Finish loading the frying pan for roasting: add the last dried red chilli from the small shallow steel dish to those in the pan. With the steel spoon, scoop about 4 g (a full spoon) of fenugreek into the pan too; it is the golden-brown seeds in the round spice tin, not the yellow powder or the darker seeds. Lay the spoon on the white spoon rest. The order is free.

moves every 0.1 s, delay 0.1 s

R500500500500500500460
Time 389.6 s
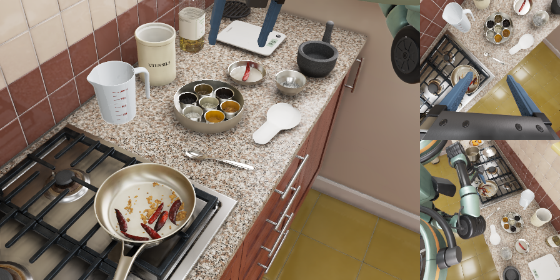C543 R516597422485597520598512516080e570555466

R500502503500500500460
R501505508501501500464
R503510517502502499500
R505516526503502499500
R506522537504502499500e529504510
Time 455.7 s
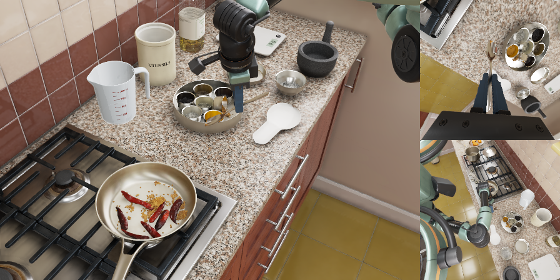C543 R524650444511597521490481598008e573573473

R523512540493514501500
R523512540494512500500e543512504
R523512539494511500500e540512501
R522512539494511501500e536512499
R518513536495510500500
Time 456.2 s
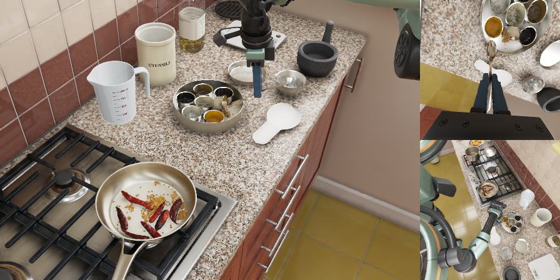C543 R537657465513599503516495599008e599579477

R505517526496507495500
R492521515497503492500
R487521507499500493500
R488518504500500497500
R490515502500500501500
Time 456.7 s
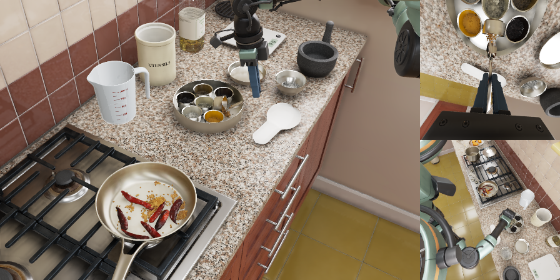C543 R536667476522597495524500597008e597586477

R491513502501500503500
R491511502502500506500
R492507502502500507500
R493505501501500507500
R493504501501500508500
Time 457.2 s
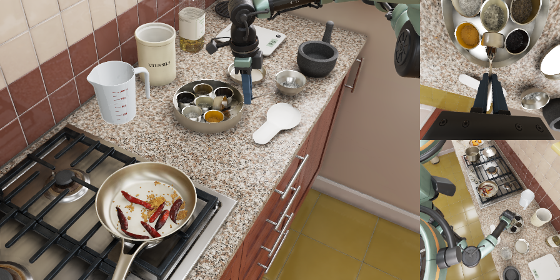C543 R531673477513599497525500597008e595590477

R498503501503500511500
R501502500504500515500
R504501499504500516500
R505500499504500517500
R508500498503500514500
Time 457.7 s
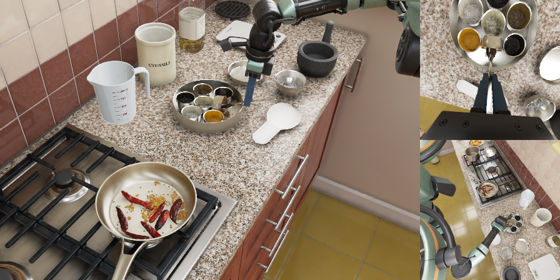C543 R532674477488599503524500597008e610592476

R513500496502500511500
R516500496502500509500
R517499496502500509500
R515496496503500512500
R510493497503500514500
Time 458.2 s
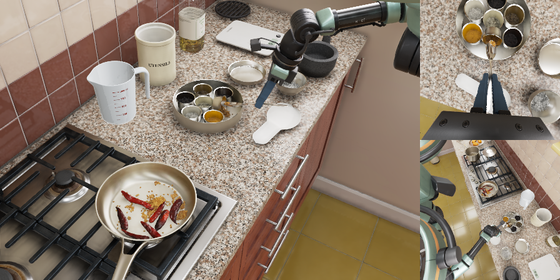C543 R539674475467594508525500597008e631595467

R505493498502500511500
R501494500502500507500
R500497500
R500499500500500501500
hold
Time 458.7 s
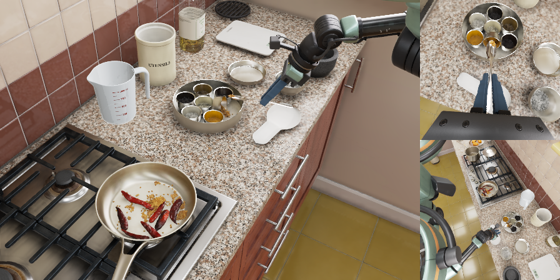C543 R541671474453588512525500597008e644598458

hold
hold
hold
hold
hold
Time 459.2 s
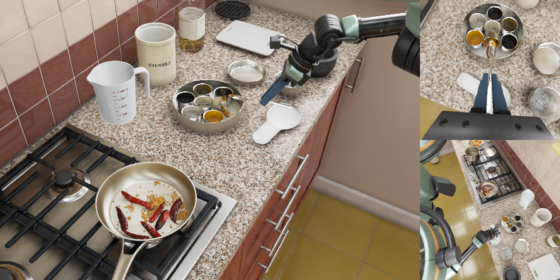C543 R541671475453588512525500597008e644598458

hold
hold
hold
hold
hold
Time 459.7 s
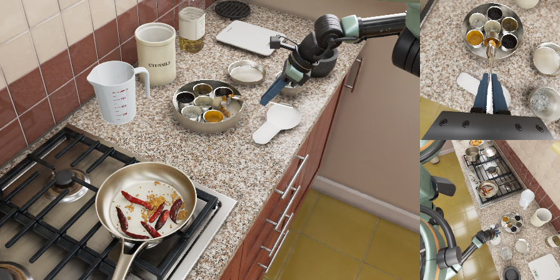C543 R541671475453588512525500597008e644598458

hold
hold
hold
hold
hold
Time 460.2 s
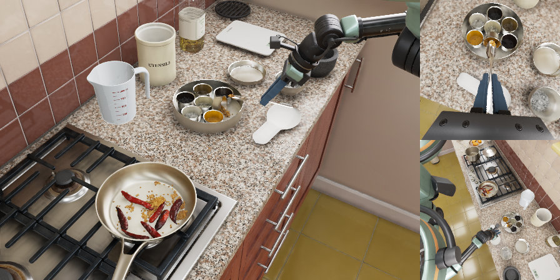C543 R541671475453588512525500597008e644598458

hold
hold
hold
hold
hold
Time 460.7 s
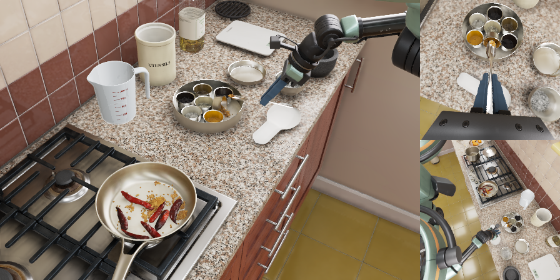C543 R541671475453588512525500597008e644598458

hold
hold
hold
R499499497500498500500
R497498494500496501500
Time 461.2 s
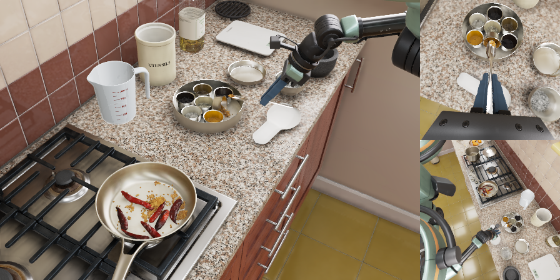C543 R541671474453588511524500597008e644598458

R493495489500492501500
R489493484500489502500
R485492478501485502500
R482491474500482502500
R478492472500480502500
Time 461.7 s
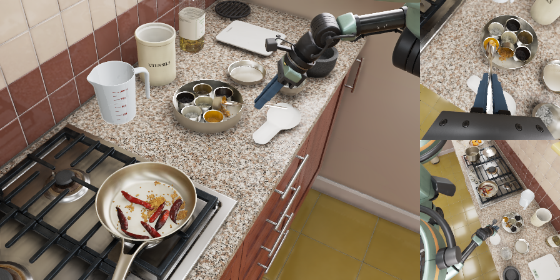C543 R535667466449586502503500600008e642596460

R476493471500479502500
R475495469500479500500e470502518
R474498468501479499500e464503519
R471499468501479499500
R470499468501478499500
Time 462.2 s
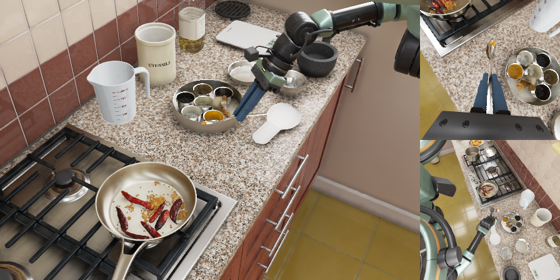C543 R521665449452586482464499593008e627595469

R469499467501478499500
R468499466501479499500
R467500466501479499500
R466499466501479499500
R467497467506480499500
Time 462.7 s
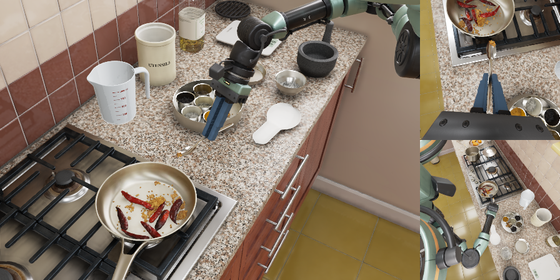C543 R503665430466588466429499570008e598595477

R470494470513481499500
R478491478522484501500
R484487485529488503500
R488486486532489503500
R488486484533489503500
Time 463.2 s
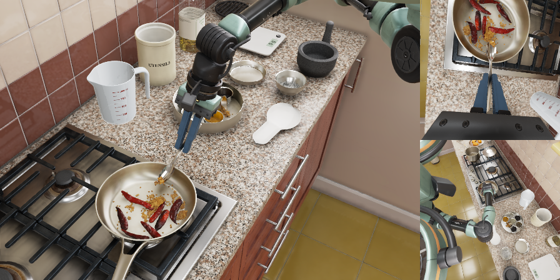C543 R490660417474596493411479541008e565584472

R488487482532489504500
R489488481531487505500
R490489485528483507500
R491490490525479507500
R493491491524477507500
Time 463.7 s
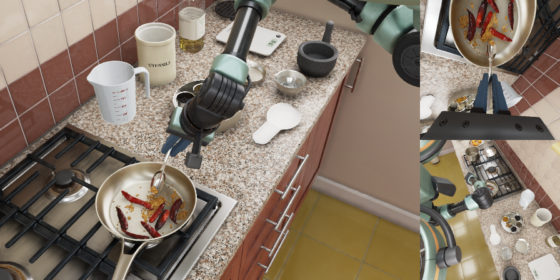C543 R484653409459583538410457497008e538569449

R494493490524476507500
R495494488524476507500
R496494487523477507500
R497495488521480506500
R499497490518483505500
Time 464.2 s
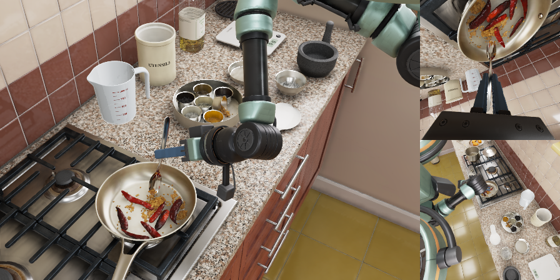C543 R481649402430556545430461440008e529565433

R500499493512488503500
R500500495507493502500
hold
hold
R500500500500500500500
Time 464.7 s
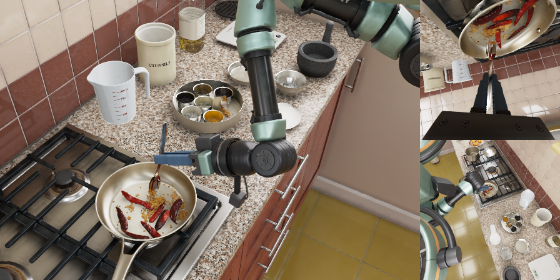C543 R481649399421545541443469424008e525566425

hold
hold
hold
hold
hold
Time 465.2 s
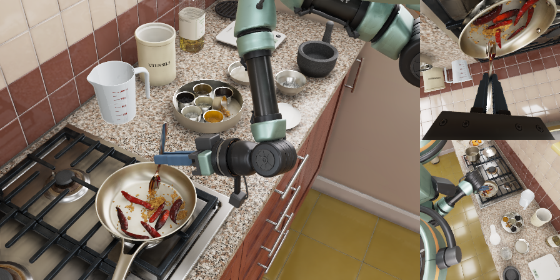C543 R481649399421545541443469424008e525566425

hold
hold
hold
hold
hold
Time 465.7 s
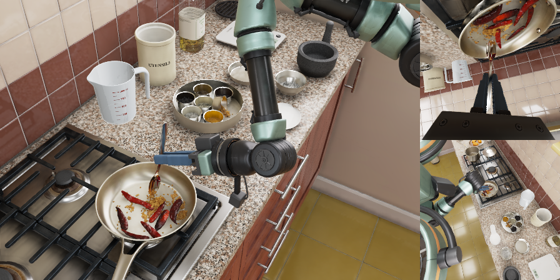C543 R481649399421545541443469424008e525566425

hold
hold
hold
hold
hold
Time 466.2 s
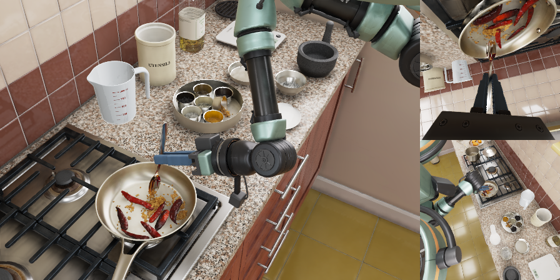C543 R481649399421545541443469424008e525566425

hold
hold
hold
hold
hold
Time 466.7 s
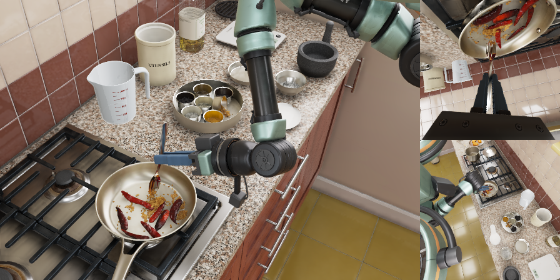C543 R481649399421545541443469424008e525566425

hold
hold
hold
hold
hold
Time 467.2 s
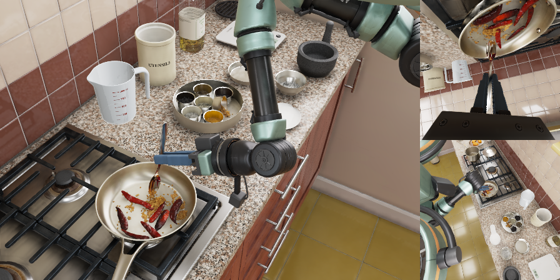C543 R481649399421545541443469424008e525566425

hold
hold
hold
hold
hold
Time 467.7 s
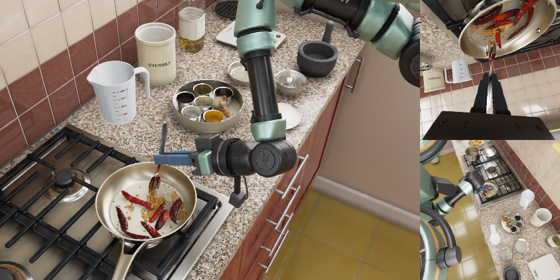C543 R481649399421545541443469424008e525566425

hold
hold
hold
hold
hold
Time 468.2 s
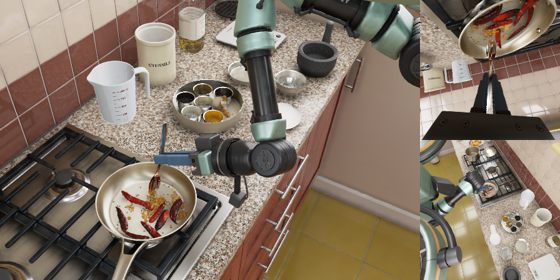C543 R481649399421545541443469424008e525566425

hold
hold
hold
hold
hold
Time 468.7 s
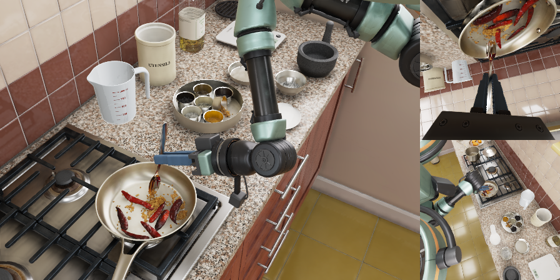C543 R481649399421545541443469424008e525566425

hold
hold
hold
hold
hold
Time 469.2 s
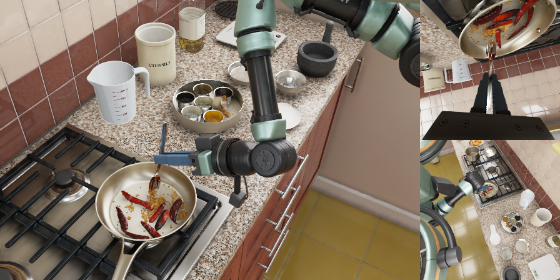C543 R481649399421545541443469424008e525566425

hold
hold
hold
hold
R501500500
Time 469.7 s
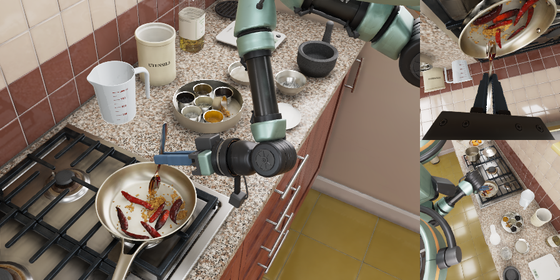C543 R481649399421545541443469424008e525566425

R502500499502500503500
R504500497504500506500
R508500495507501510500
R511500493509502513500e488528467
R509500493508501512500e491522464
